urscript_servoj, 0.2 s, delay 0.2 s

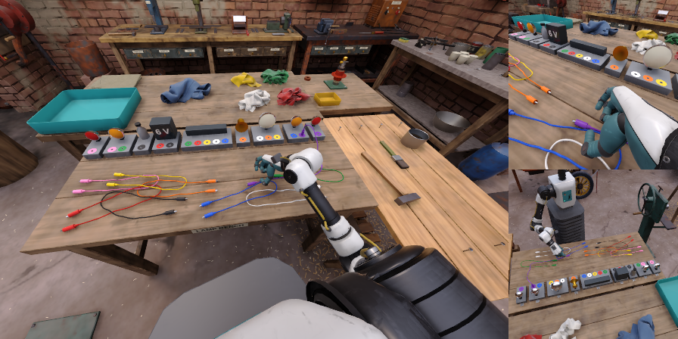R joints 3 29 125 44 -72 34, 460 -220 852, 3 53 -85, 100 -6 0, 26, tips 16 18 107, 16 75 107, 6 43 74, -10 40 66, -22 39 59. Torso joints 297. Base. Camera 99 -36 1391, 57 -27 -77, -39 -92 3
servoj([0.0572, 0.5081, 2.1740, 0.7656, -1.2626, 0.5870])
rq_move(186)
set_thumb([0.016, 0.018, 0.107])
set_index([0.016, 0.075, 0.107])
set_middle([0.006, 0.043, 0.074])
set_ring([-0.010, 0.040, 0.066])
set_little([-0.022, 0.039, 0.059])
set_torso([0.297])
set_base([0.000, 0.000, 0.0000])

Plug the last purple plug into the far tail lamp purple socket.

servoj([0.0487, 0.3051, 2.0865, 0.6053, -1.2565, 0.4709])
rq_move(210)
set_thumb([0.017, 0.023, 0.107])
set_index([0.017, 0.066, 0.108])
set_little([-0.021, 0.039, 0.060])
